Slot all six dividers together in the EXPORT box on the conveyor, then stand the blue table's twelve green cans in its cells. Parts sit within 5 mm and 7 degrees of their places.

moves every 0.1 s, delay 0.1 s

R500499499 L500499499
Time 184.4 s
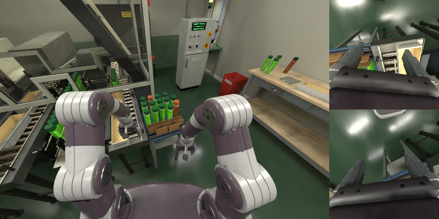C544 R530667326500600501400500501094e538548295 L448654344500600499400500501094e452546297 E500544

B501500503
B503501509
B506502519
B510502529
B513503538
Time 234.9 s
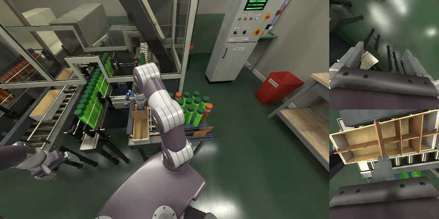C552 R458669375492600499491500600001e485560334 L381651274500600499429500430094e417543243 E455552

R501522499
R500525499
R500526499
R501525499
R501522499
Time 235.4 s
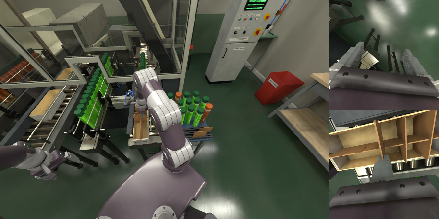C552 R458682375492600499491500600001e483568339 L381651274500600499429500430094e417543243 E455552

R501517499
R501512499
R501508499
R500504499
hold
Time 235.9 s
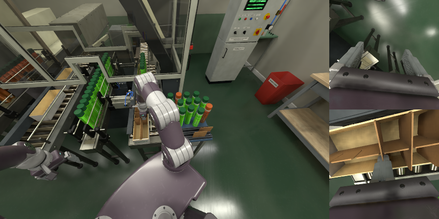C552 R458690375492600499491500600001e481575342 L381651274500600499429500430094e417543243 E455552

hold
hold
R500499500500500500500
hold
hold
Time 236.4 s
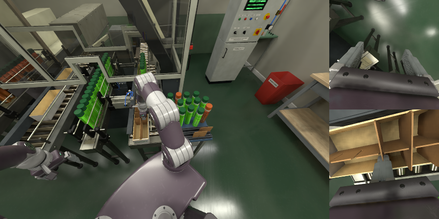C552 R458690375491600499491500600001e481575342 L381651274500600499429500430094e416543243 E455552

hold
R501500499500500500526
hold
hold
R500499499
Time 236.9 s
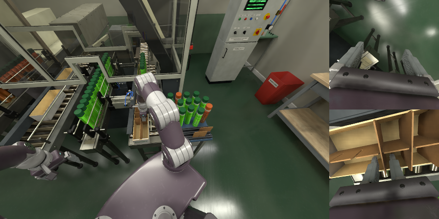C552 R458691375491600499491500600027e481575342 L381651274500600499429500430094e417543243 E455552

R500498499
R500494499
R501489498
R502479498
R504468497500499499500
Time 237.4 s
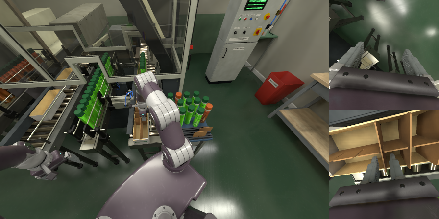C552 R458688375491600499491500600027e482573341 L381651274500600499429500430094e417543243 E455552

R514468493
R526478487499500500500
R539489482
R547496479498500500500
R551500477498500500500
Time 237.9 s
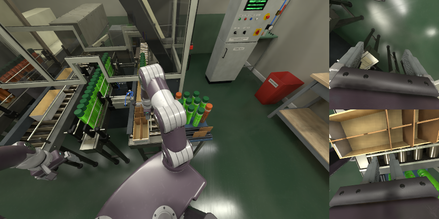C552 R471677370491600499490500600027e489562336 L381651274500600499429500430094e417543243 E455552

R552501476498500500500
R553501475498500499500
R553500475497500499500
R553501477
R553502480498501500500
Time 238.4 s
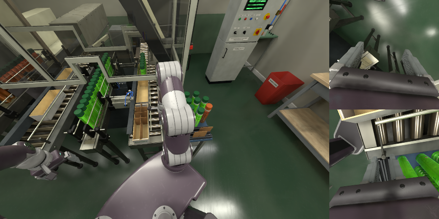C552 R497677358490599495490504599027e505557333 L381651274501600499429500430094e416543243 E455552

R554503483498501500500
R555503486498500499500
R555503489498500499500
R556504492498500499500
R556506494498500499500
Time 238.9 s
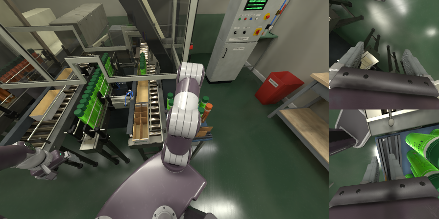C552 R525679351489599493491506599027e523557331 L380651274500600499429500430094e416543243 E455552

R556507496498500499500
R556507497500500498500
R557508497502500497500
R557509497504500496500
R556510497504500496500
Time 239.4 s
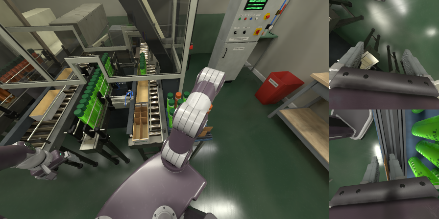C552 R554683349490599493491506599027e542562330 L380651274500600499429500430094e416543243 E455552

R554510497504499496500
R550510498504500496500
R539507498503500497500
R526504498502500497500
R514502499
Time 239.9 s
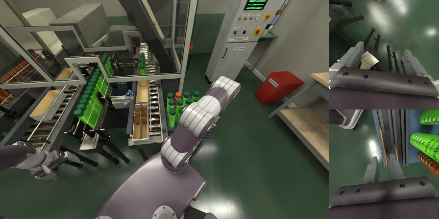C552 R578687348494600499491501600027e556569326 L380651274500600499429500430094e416543243 E455552

hold
hold
hold
R500503499
R500508499
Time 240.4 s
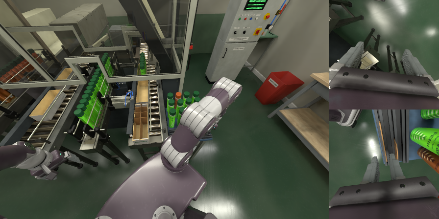C552 R581688348496600499491500600027e558570326 L380651274500600499429500430094e416543243 E455552

R499515499
R499521499
R499524500
R499524500
R499518500501500500500
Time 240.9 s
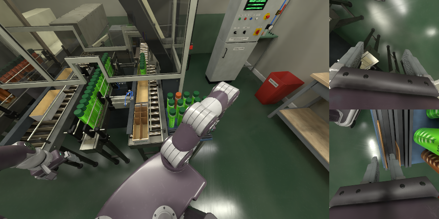C552 R581698348496600499491501600027e560577328 L380651274500600499429500430094e416543243 E455552

R499511499
R499505498
hold
hold
R500499500500500500472
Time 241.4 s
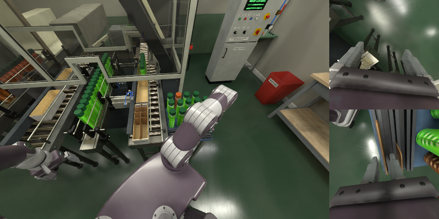C552 R580703348496600500491500600027e562582329 L380651274500600499429500430094e416543243 E455552

hold
hold
hold
hold
hold
R499492499
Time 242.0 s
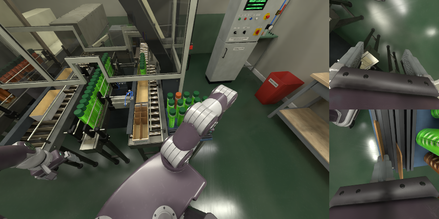C552 R581703348496600499491500600001e562582330 L380651274500600499429500430094e416543244 E455552

R499484499
R500470500
R499459500
R499450500
R500446499
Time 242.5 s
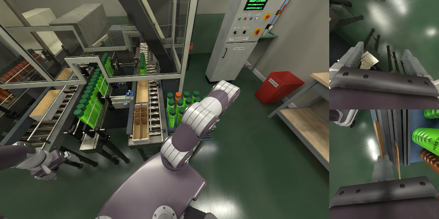C552 R580692348496600500491500600001e559573327 L380651274500600499429500430094e416543243 E455552

R500444499
R498445499
R490450500
R480458501
R465473502
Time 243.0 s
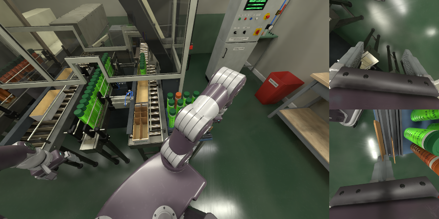C552 R579665349497600500491499600001e548554318 L380651274500600499429500430094e416543244 E455552

R453486503
R447494503
R445497504
R444499504
R444499504
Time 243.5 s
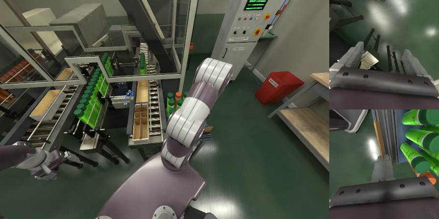C552 R556657351497600500491500600001e534546315 L380651274500600499429500430094e416543243 E455552

R444499503
R444500503
R444500503
R445499504
R445499504
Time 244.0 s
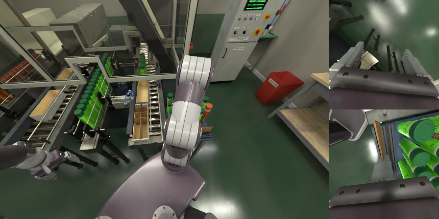C552 R527657354497600500491500600001e520543315 L380651274500600499429500430094e416543244 E455552

R444499504
R444499504
R445499504
R445500504
R444499505500500501500
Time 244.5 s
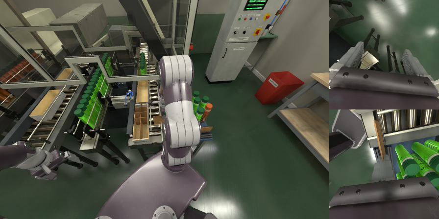C552 R498657357497600500491500600001e507544317 L381651274500600499429500430094e416543243 E455552

R444499505
R445499504
R449499504
R454499503
R466500502
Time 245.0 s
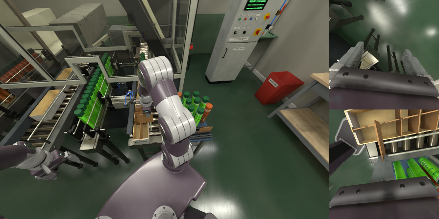C552 R470657360497600500491500600001e494547320 L381651274500600499429500430094e417543243 E455552

R478500501
R490499500
R497499500
hold
hold
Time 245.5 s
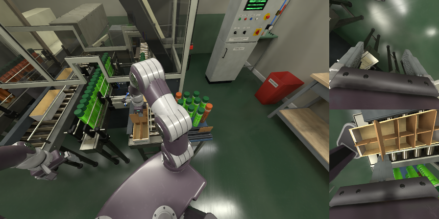C552 R460657361496600500491499600001e488549321 L381651274500600499429500430094e417543243 E455552

hold
hold
R501499499
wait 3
R501505500
R501510500
R501514500
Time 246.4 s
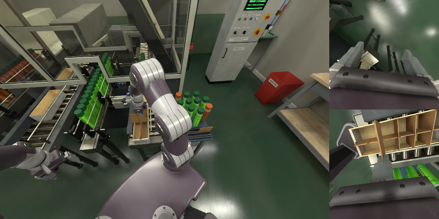C552 R460658361496600500491499600001e488550322 L381651274500600499429500430094e417543243 E455552

R501514499500499500500
R501513499
R501512499
R501514499
R501516499
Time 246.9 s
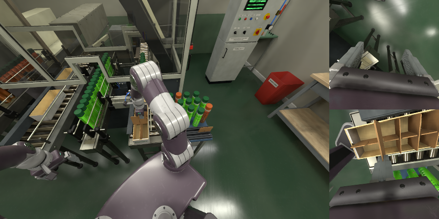C552 R460666361496600500490500599001e486554325 L381651274500600499429500430094e417543243 E455552

R501517500
R501519499
R501522499
R501525499
R501526499
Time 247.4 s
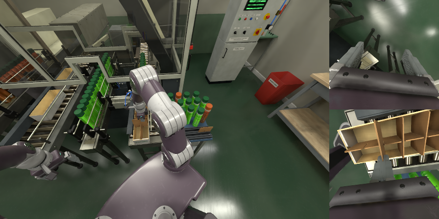C552 R460676361496600500490500599001e483560330 L381651274500600499429500430094e417543243 E455552

R501526499
R500522499
R500517499
R501512499
R501508499
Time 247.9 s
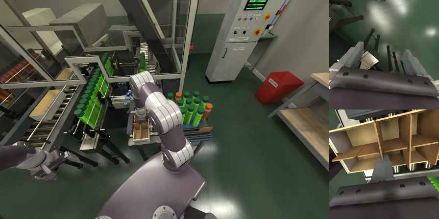C552 R460688361496600500490500599001e480569334 L381651274500600499429500430094e417543243 E455552

R501503499
hold
R501500499
hold
R501500499500500499526
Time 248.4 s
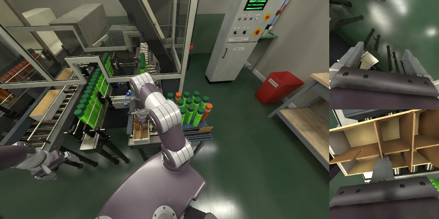C552 R460691361495600500490500599001e479571335 L381651274500600499429500430094e417543243 E455552

hold
R501500499
hold
R500498499
R500493499
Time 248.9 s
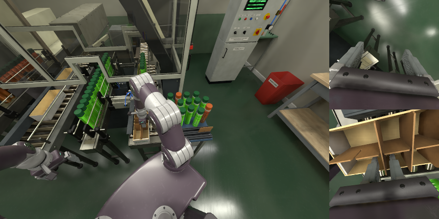C552 R460691361496600500490500599027e479571335 L381651274500600499429500430094e417543243 E455552

R501486499
R502474499
R506466499
R516470497499500500500
R528480494498500500500
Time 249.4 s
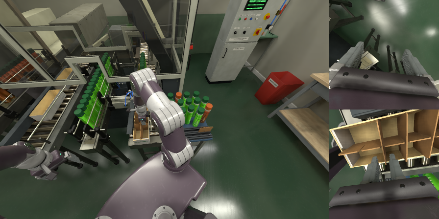C552 R462680361496600500490499599027e482564332 L381651274500600499429500430094e417543243 E455552

R541491492497500500500
R550497490497500500500
R554500489497500500500
R555501489
R555501489498500499500
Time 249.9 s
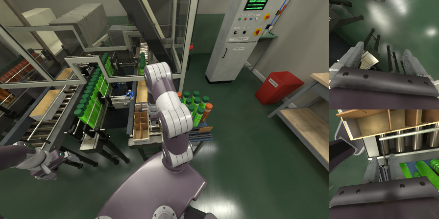C552 R484677356495600496490504599027e495557330 L381651274500600499429500430094e416543243 E455552

R555501489497501499500
R555502491497500499500
R555502494497500499500
R555503496497500499500
R555503498497500499500
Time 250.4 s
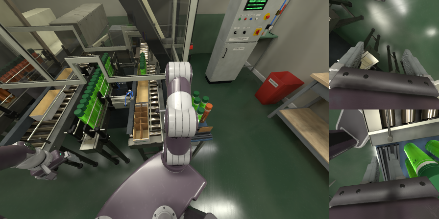C552 R513678353494599491490509599027e513556331 L381651274500600499429500430094e416543243 E455552

R555504501498500499500
R555505502498500499500
R555506503498500499500
R555506503499500498500
R556507504502500497500
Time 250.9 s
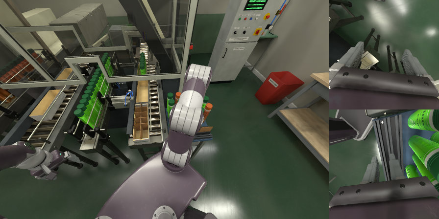C552 R541680354494599487490512599027e531560333 L380651274500600499429500430094e416543243 E455552

R556509504504500495500
R555510505506500495500
R554510505507500495500
R552509505506500495500
R546508504505500495500
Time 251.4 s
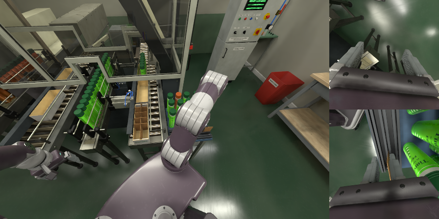C552 R569685356500600495491505599027e547567332 L380651274500600499429500430094e416543243 E455552

R534506503504500496500
R522503502503500497500
R510501500502500498500
hold
R500499499
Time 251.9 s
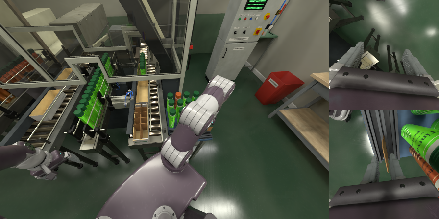C552 R582688358504600500491500600027e555571331 L380651274500600499429500430094e416543243 E455552

hold
hold
R500503499
R500508500
R501515500
R501521500
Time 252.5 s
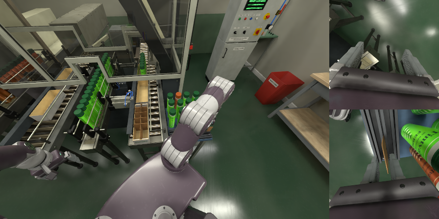C552 R582690358504600500491500600027e555573331 L380651274500600499429500430094e416543243 E455552

R501524500
R501524501
R501518501
R500511500
R500504499
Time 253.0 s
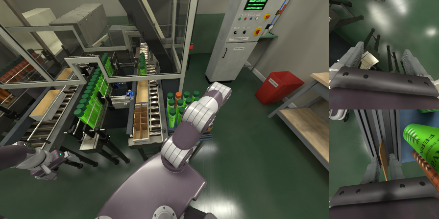C552 R583702359504600500491501600027e558583335 L380651274500600499429500430094e416543243 E455552

hold
R500499499
R500499499501500500472
hold
hold
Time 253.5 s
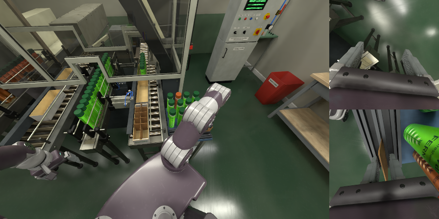C552 R583703359504600500491500600027e559584335 L380651274500600499429500430094e416543243 E455552

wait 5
R499499499
hold
hold
hold
R499492499
R499484499
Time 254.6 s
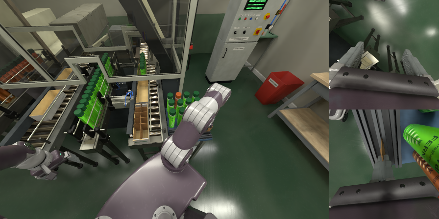C552 R583703359504600501491500600001e559584335 L380651274500600499429500430094e416543243 E455552

R500471499
R500459499
R500449499
R499445499499500500500
R499443499
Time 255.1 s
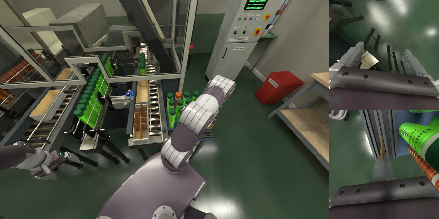C552 R583684359505600501491499600001e554570330 L380651274500600499429500430094e416543243 E455552

R498445499
R491450499
R480459497
R465473495
R453486494
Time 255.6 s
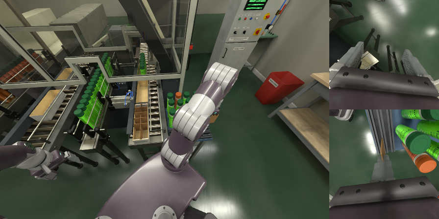C552 R577659358505600501491500600001e544553321 L380651274500600499429500430094e416543243 E455552

R446494493
R444498493
R444499493
R444500493
R444499492
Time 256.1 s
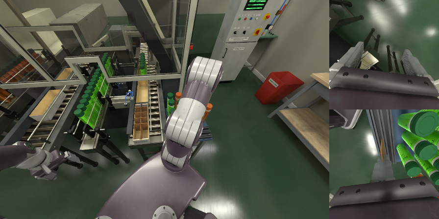C552 R549657356506600501491500600001e529545317 L380651274500600499429500430094e416543243 E455552

R444499492
R444499492
R444500493
R444500493
R444500493
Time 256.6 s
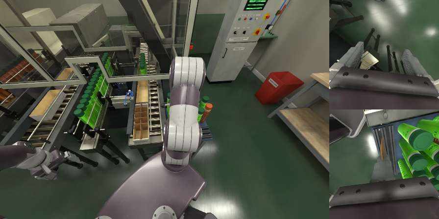C552 R520657353506600501491500600001e516543313 L381651274500600499429500430094e416543244 E455552

R444500493
R444500493
R444500493
R445499493
R445499494499499501500
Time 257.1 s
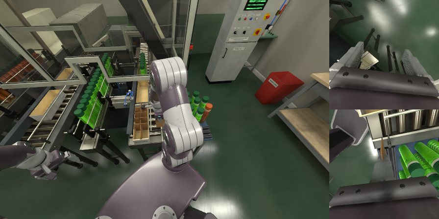C552 R491657350506600501491499600001e503543312 L381651274500600499429500430094e416543244 E455552

R444500494
R444500493
R445500493500500502500
R448499494
R453499494
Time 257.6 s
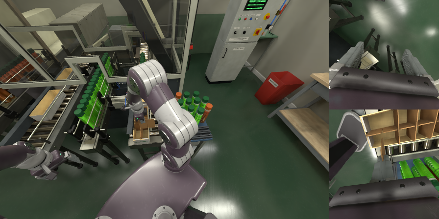C552 R462657347506600501490500600001e490546313 L381651274500600499429500430094e417543243 E455552

R465500496
R478500498
R490499498
hold
hold
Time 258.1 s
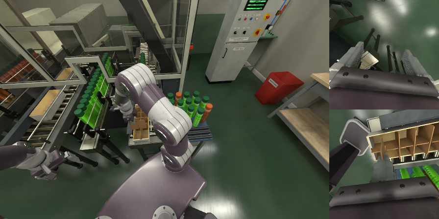C552 R449657346504600501490500600001e482549313 L381651274500600499429500430094e417543243 E455552

hold
hold
hold
R501500500
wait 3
R502505500
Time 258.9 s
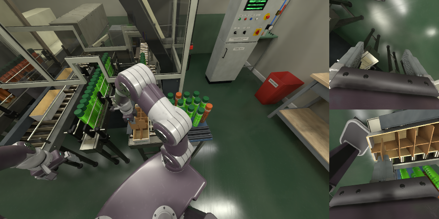C552 R449657346504600501490500600001e482549313 L381651274500600499429500430094e417543243 E455552

R502510500
R502514500
R501514500
R501513499
R501512499
